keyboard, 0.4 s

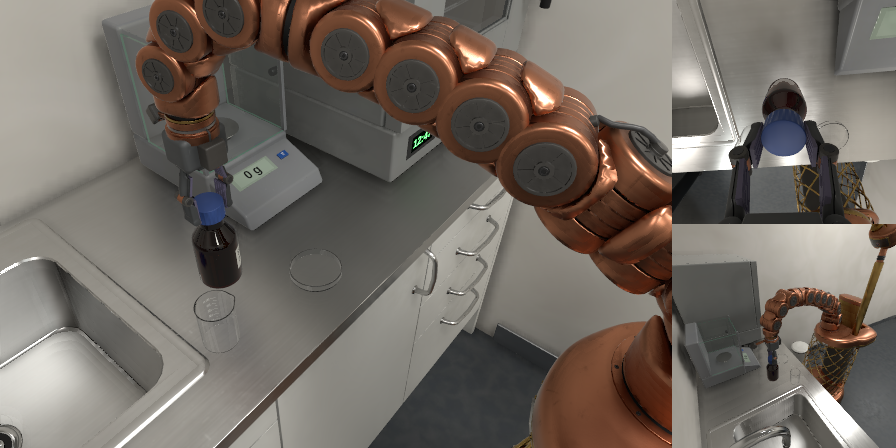R -184 498 602, 0 100 0, 67 0 74, 45. Camera 1558, 1 66 75, 100 -1 0

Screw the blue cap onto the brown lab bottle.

> d1 f4 x9
